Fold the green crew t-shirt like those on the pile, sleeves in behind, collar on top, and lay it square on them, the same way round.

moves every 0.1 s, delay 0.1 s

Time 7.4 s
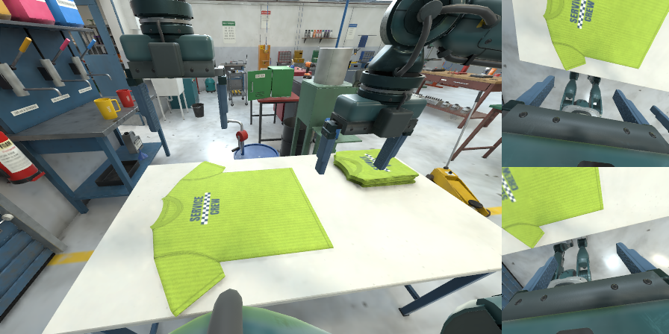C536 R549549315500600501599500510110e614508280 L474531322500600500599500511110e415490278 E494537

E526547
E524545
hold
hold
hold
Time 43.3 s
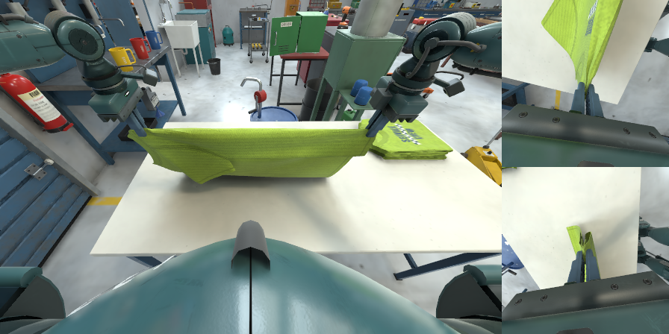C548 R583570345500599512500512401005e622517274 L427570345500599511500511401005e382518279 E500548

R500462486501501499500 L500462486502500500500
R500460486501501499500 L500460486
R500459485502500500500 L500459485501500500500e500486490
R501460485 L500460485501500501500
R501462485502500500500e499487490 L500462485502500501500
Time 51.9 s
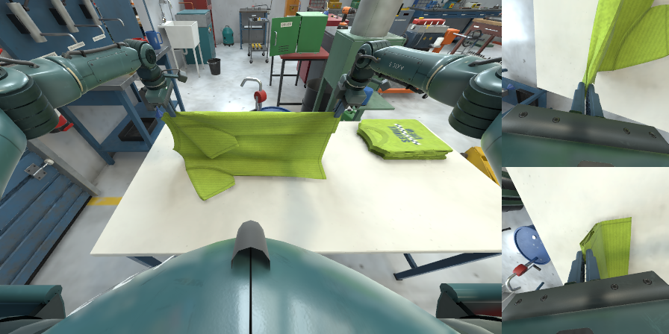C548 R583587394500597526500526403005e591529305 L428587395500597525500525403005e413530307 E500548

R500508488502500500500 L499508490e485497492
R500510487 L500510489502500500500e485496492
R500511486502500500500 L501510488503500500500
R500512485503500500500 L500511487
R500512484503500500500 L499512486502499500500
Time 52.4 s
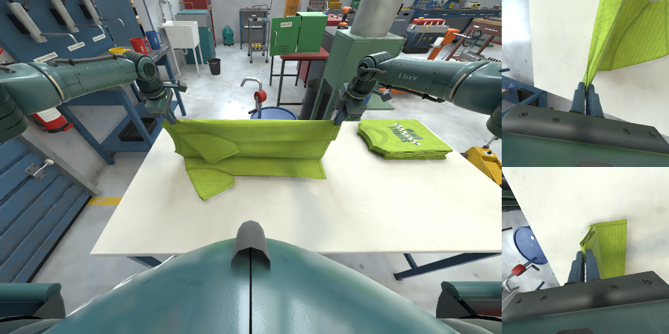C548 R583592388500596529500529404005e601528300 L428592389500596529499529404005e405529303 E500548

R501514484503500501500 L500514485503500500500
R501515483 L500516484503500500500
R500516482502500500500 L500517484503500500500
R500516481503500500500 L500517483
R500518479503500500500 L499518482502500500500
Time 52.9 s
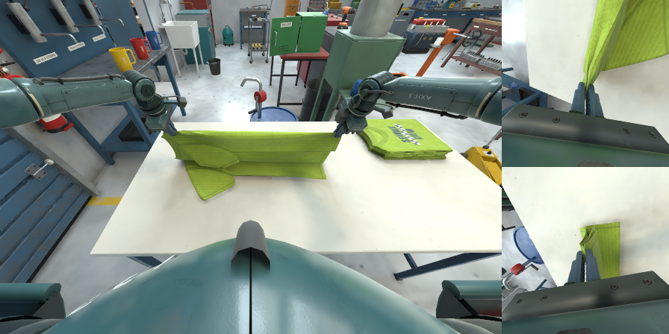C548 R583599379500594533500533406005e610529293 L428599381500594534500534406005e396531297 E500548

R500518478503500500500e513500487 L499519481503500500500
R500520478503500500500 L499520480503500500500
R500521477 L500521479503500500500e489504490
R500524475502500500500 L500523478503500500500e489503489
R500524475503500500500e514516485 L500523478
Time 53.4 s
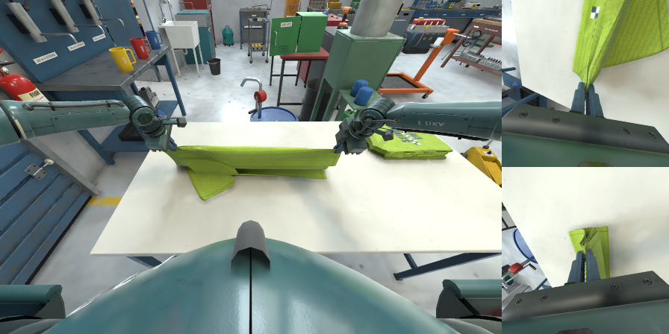C548 R583610368500592538500538408005e617530286 L427610371500592538500538408005e389533292 E500548

R500524473503500500500 L500525476502500500500
R501523475 L500523477503500500500
R500515484501500500500 L500515485
R500505494501500500500
hold
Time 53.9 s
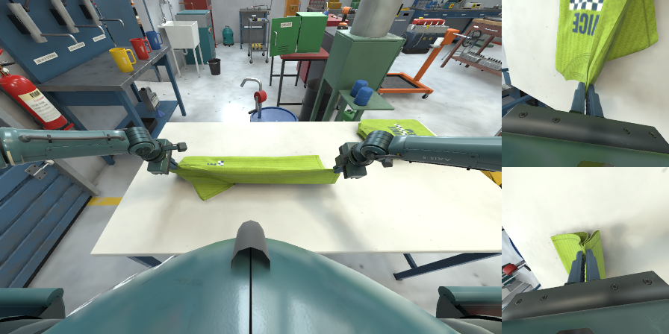C548 R583622355500591542500542409005e623537279 L428622360500591542500542409005e385537287 E500548

hold
hold
hold
L499500500
hold
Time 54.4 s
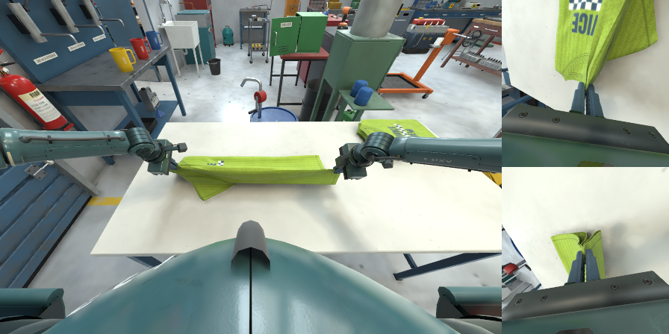C548 R583622355500591542500542409005e623537279 L428622360500591542500542409005e385537287 E500548

L499500500
hold
hold
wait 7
R500507502502500500500 L500507499502500500500
R500514504503500500500 L500513498503500500500
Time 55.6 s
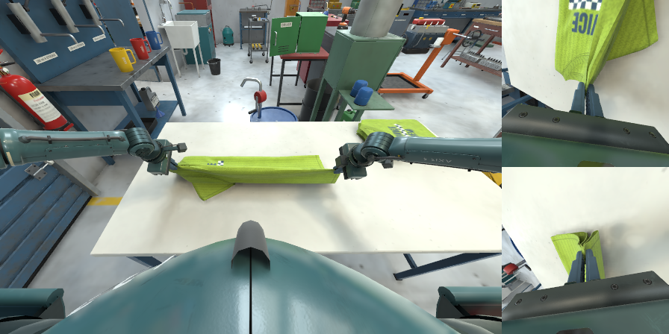C548 R583622355500591542500542409005e623537279 L427622360500591542500542409005e385537287 E500548

R501517504503500500500 L500516496504500500500
R501515503504500500500 L500515496504500500500
R500514499504500500500 L500515494503500500500
R500513496 L500514492502500500500
R500513493502500500500 L500513490502500500500
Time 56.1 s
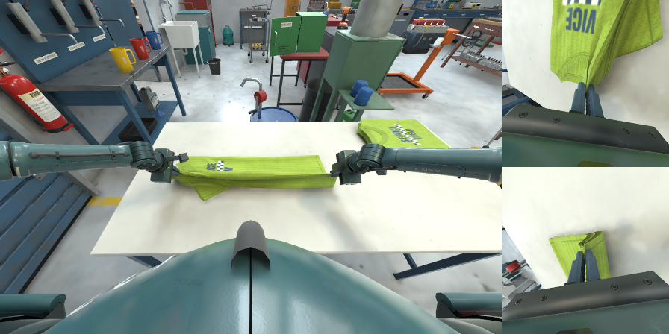C548 R583629357500588547500547412005e622541280 L427629358500588547500547412005e384542286 E500548

R500513491502500500500 L500513488502500500500
R500513488502500500500 L500513487502500500500
R501512486502501500500 L500513486502500500500
R500512485502501500500 L500513485503500500500
R500511485503500500500 L500512485
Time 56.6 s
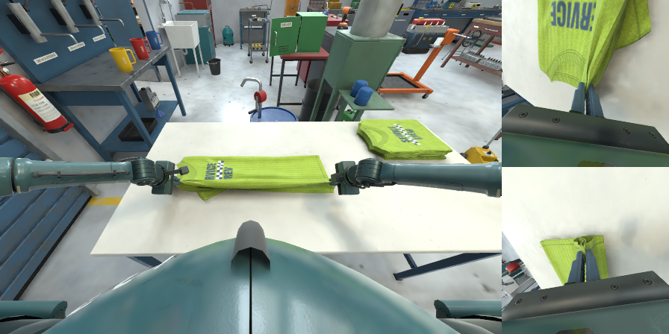C548 R583636351500587550500550413005e624546277 L427636352500587550500550413005e382546283 E500548

R500510485 L499510486502500500500
R500510486502500500500 L500509486502500500500
R500508488502500500500 L500508488502500500500
R500507490502500500500 L500507490502500500500
R500505492502500500500 L500506492502500500500
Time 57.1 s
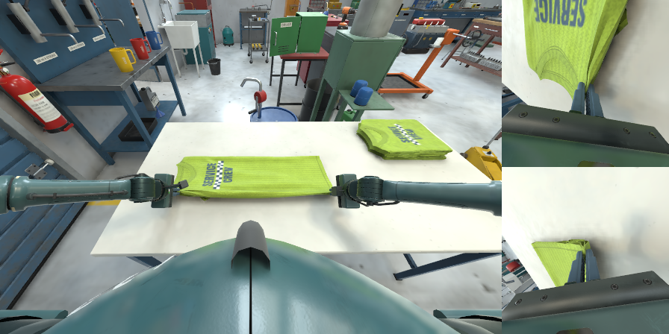C548 R583642344500585553500553415005e626550273 L427642345500585553500553415005e380551279 E500548

R501505493 L500505494
R501504494501500500500 L500504494501500500500
R500503496 L500502495501500500500
R500501497501500500500
hold
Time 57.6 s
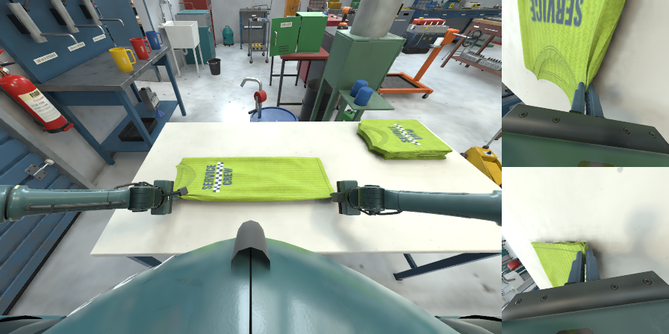C548 R583644340500583555500555417005e627551271 L427644341500583555499555417005e379553277 E500548

hold
hold
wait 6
L500501500
hold
L500500500
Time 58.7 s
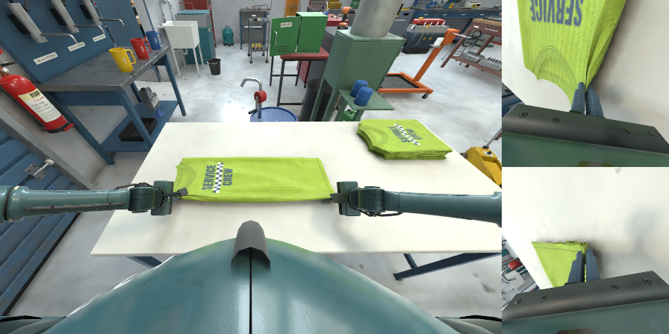C548 R583644340500583556500556417005e627552270 L427645341500583555500555417005e379553277 E500548

hold
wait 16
R500500500500500500510 L500500500501500500510
R500500500500500500507 L500500500501500500507
L499499500500500500500
L500499500
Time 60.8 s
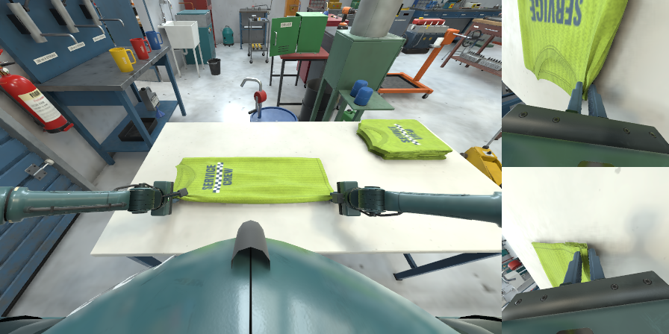C548 R583644340500583556500556417012e627552270 L427644341500583556500556417012e379553277 E500548

hold
hold
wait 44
R500500500500500500512 L500500500500500500511
R500499499 L500500499
R500499499500500500517 L500499499500500500517
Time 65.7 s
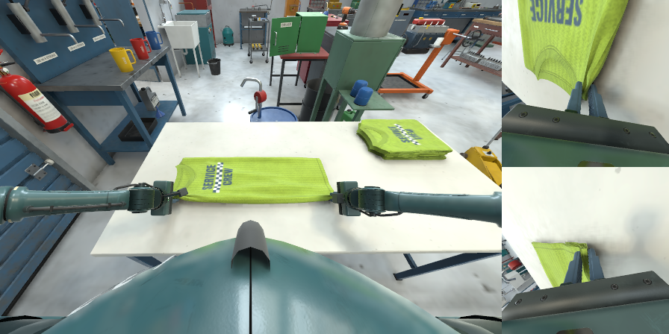C548 R583644340500583556500556417018e627552270 L427644341500583556500556417018e379553277 E500548

R500498499 L499498498
R500498498
R500498497 L500499497
R500499496 L501498496
R501498496 L501498495e499496500
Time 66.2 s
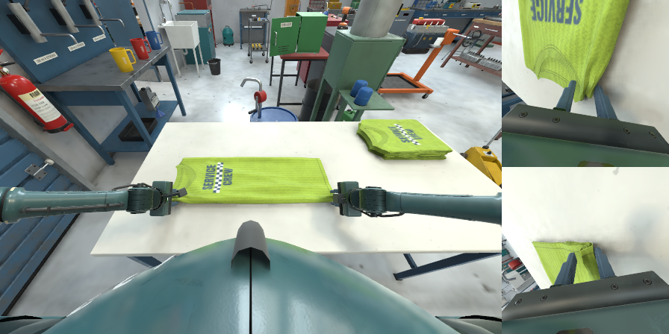C548 R583643339500583556500556417035e627551269 L427644340500583556500556417035e378552276 E500548

R501497495500500500503 L500497495
R500495494498500500500 L500495495498500500503
R499494494495500500500 L499494494495499500505
R500492494494500500500 L499492494494500500500
R500490494494500500505 L500489494494500500500
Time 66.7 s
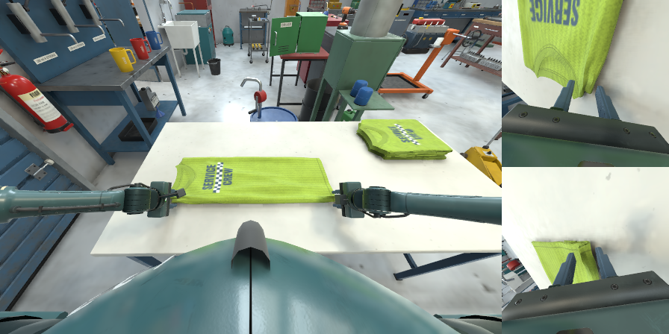C548 R583641336500585553500553415038e628549268 L427641337500585553500553415040e377550275 E500548

R500487493495500500500 L501486493495500500500
R500484493495500500500 L500485492495500500505
R500482492494500500500 L499483491494500500500
R500480492494500500505 L500480492494500500500
R500479492495500500500 L500478492495500500500
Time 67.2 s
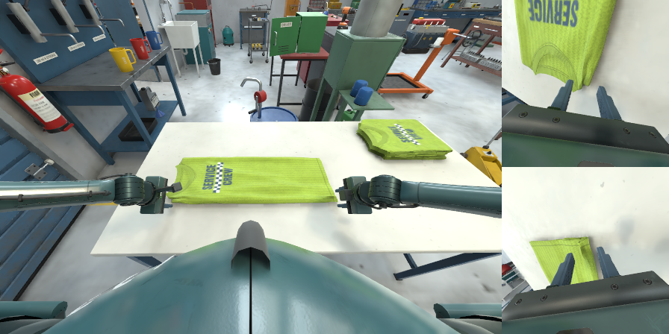C548 R583634332500590544500544410043e630545265 L427634333500590544500544410045e375544273 E500548

R501477492495500500500 L500477491495500500505
R500475492494500500500 L500475490494500500500
R500476492495500500500 L500476491495500500500
R500486495497500500500 L500485495497500500500
R500496498499500500503
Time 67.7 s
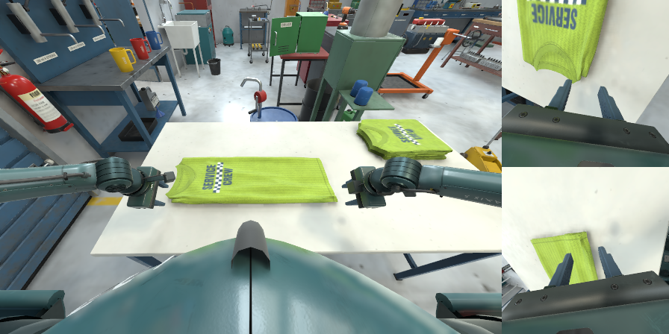C548 R583621328500594535500535406048e632541259 L427621328500594535500535406050e373539268 E500548

hold
hold
hold
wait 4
L501501500
hold
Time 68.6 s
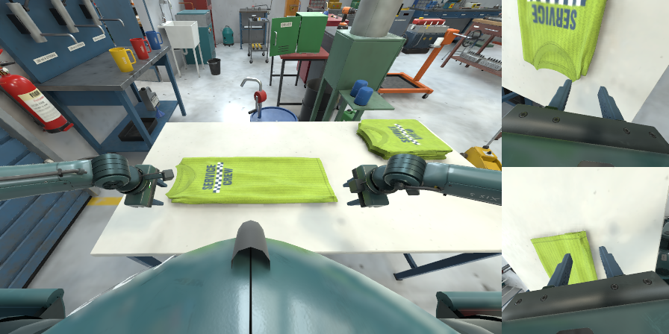C548 R583620327500594534500534406051e632540259 L427620328500594534500534406050e373539267 E500548

hold
hold
E491498
E469496
E437492
E403487
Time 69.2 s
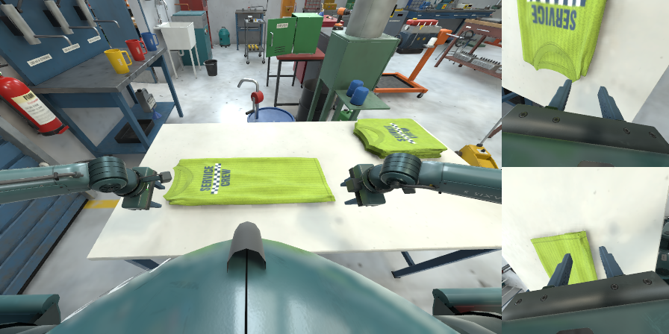C547 R580620330498594534503534406051e631540264 L424621325499594534503534406050e371539263 E498548

E376484
E359482
E356481
E366483
E390486
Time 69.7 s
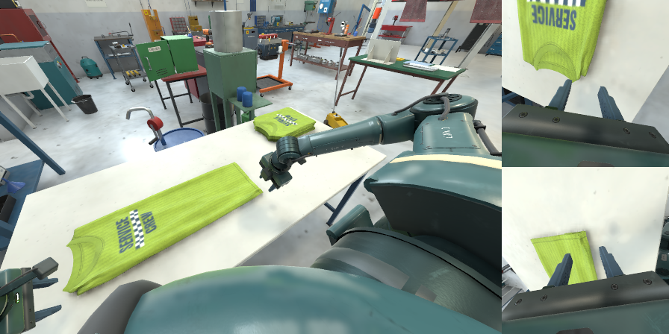C543 R506622357479594527558534426051e587542333 L383622261479594527558534426050e377541180 E462543

E423490
hold
hold
hold
hold
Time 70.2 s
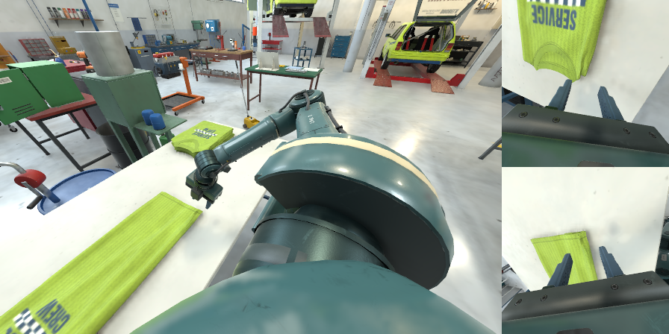C540 R455623348470594516583534455051e539543358 L381623211470594516583534455050e408542134 E438540

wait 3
E506501
E526504
E557509
E591515
E620520
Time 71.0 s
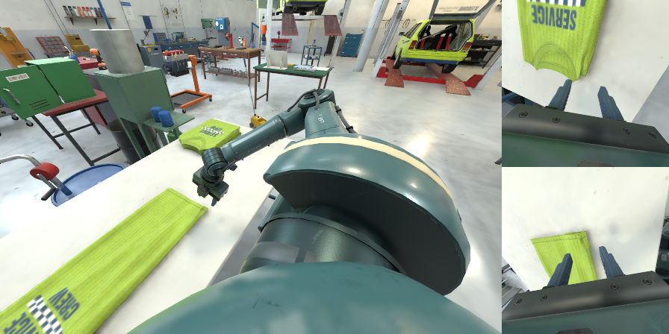C540 R465623351471594519579534449051e549543355 L380623221472594519579534449050e400542142 E443541

E638522
E643523
E636522
E615519
E585514
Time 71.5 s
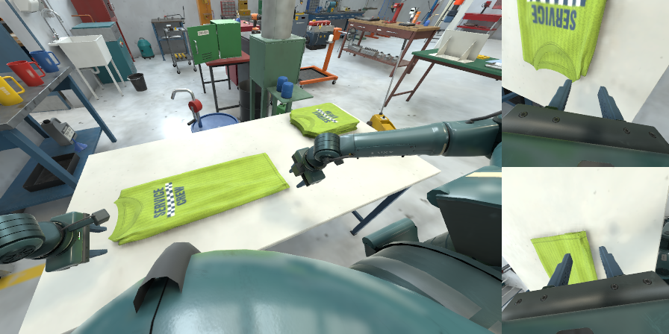C547 R551621347490594533527534410051e618541296 L402621302490594533528534410050e368539228 E483547

hold
hold
hold
hold
hold
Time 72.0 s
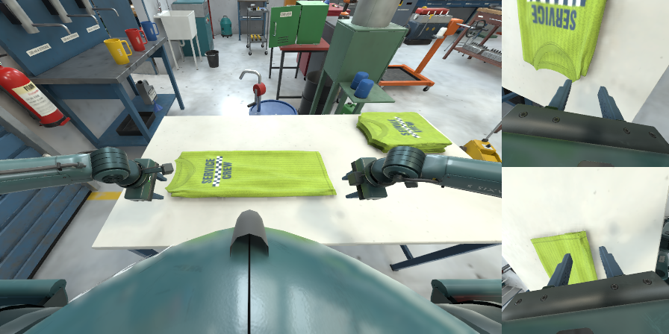C550 R583620328500594534500534406051e632540260 L427620328500594534500534406050e373538267 E500550

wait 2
B502501500
B511506500
B524514500
B537521499
B542524499
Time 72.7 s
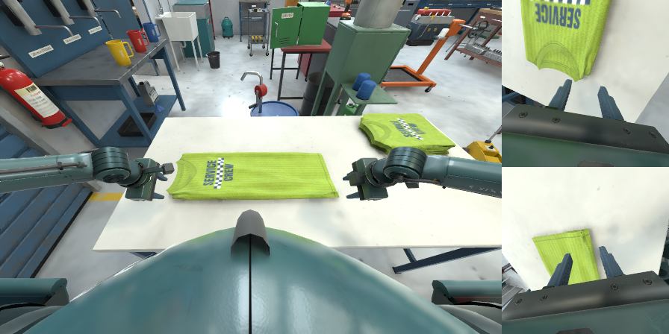C549 R583620328499594535500535406051e632540261 L427619328500594535500535406050e372538269 E500550

B539523499
B529517500
B515509500
hold
L501498498
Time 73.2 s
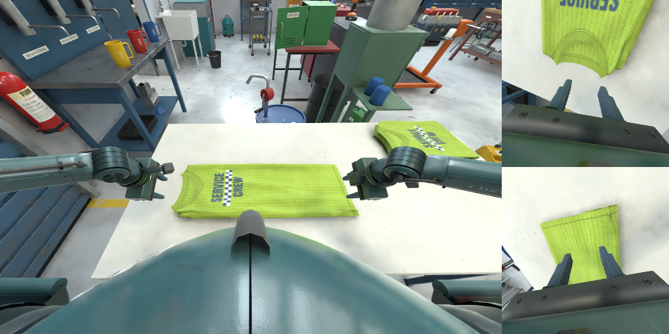C550 R583620328500594534500534406051e633540259 L427620328500594534500534406050e373538267 E500550

hold
hold
hold
hold
R491502505499494499500 L513502499499494499500
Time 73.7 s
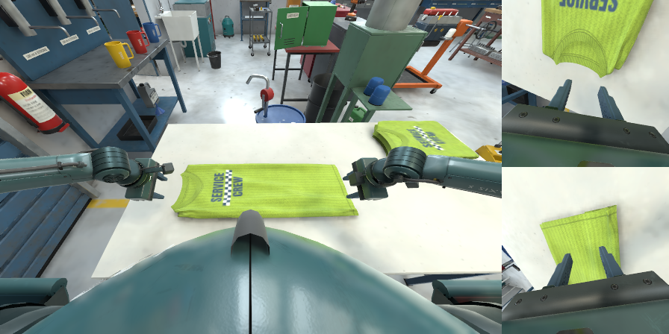C550 R583620328500594534500534406051e633540259 L427620328500594534500534406050e373538268 E500550

R482504512499488497503 L525504498498488497503
R478505515498485496500 L530505498498485497500
R478505514498485497500 L530504497498485497504
R478504513498485497500 L530504496498486497500
R478504514498485497500 L530505497498485496500
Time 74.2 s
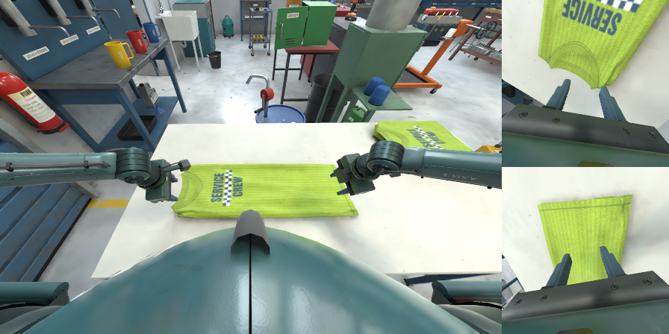C550 R575622333498595532520531407054e628540270 L439621327498595531520531407054e379540279 E500550

R478504514499485496500 L530505498498485496500e521507526
R478505514499486497503 L530505498498485497503e522506526
R478505514498486497500 L530504498498485497500e524506525
R478505514498485497504 L530504497498485497500
R478504514498485496500 L531505497498485496500
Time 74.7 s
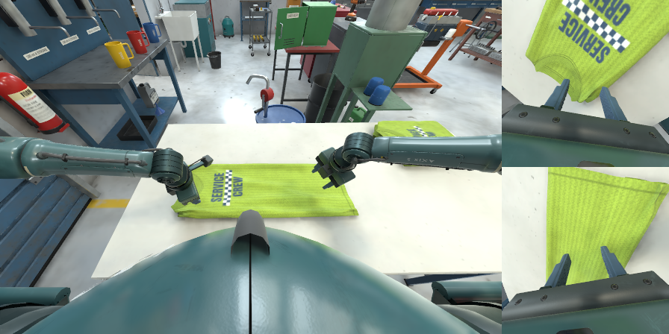C550 R563624341495596527546526415057e620540284 L455624326496596527546526415057e390544293 E500550

R479504513499486497500 L530505497499486496500
R478504514499485497500e477498522 L530504497498486497500
R478505514498485497503e475499522 L530504498498485497504
R478504515498485497500 L530505498498485497500
R478505513498485497500 L530505497498486496504
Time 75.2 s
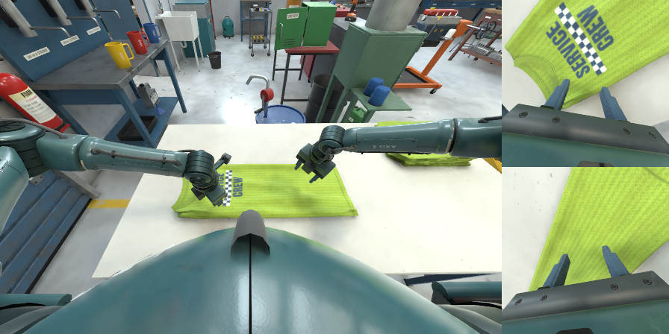C550 R551627349495597523569520431061e608540296 L471627324495597523569520431059e404550302 E500550

R478504514499486496500 L530504497498486496500
R478504514499486496503 L530504497499485497500
R478505514498485497500 L530505497499485497500
R478505514498485497500 L530504498498486496503e526510508
R478504514499485497500 L530504498498486496500e526509507
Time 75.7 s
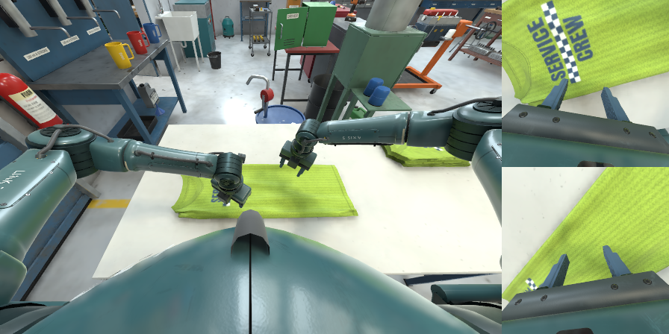C550 R539630356495598518586513451064e595543305 L487630323495598518587513452063e418558307 E500550

R478504514499485497503 L530504498498486497500e526510505
R478504515499486496500 L530504497498485497500e526511503
R478505514498486496500 L530505497498485496503e525510502
R478504514498485497500 L530505497499485496500e525510501
R478504514499485497503 L530504497499486497500
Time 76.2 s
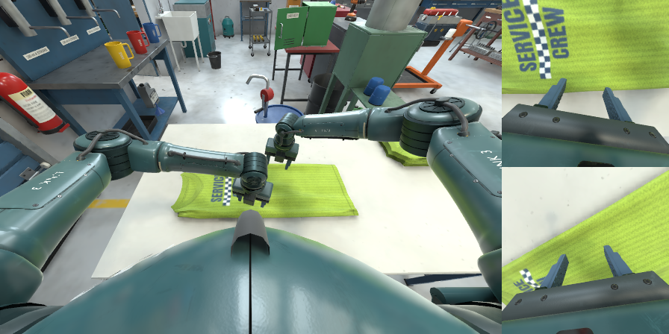C550 R527631363498599514597506476067e580546310 L503631321497599513597506477069e432562310 E500550

R478505514499485497500 L531504497498486497500
R480504514499486497500 L528504498498487496500
R487503508499492498500 L517502499499491497500
R495501503500497499500
L500500500
